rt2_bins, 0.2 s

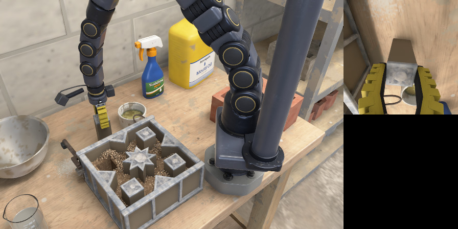R 379 -70 100, 0 0 -100, 52 -85 0, 37. Camera 102 594 703, 9 -75 -65, -99 -12 0

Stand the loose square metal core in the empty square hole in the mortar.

0 128 128 134 128 128 128 250
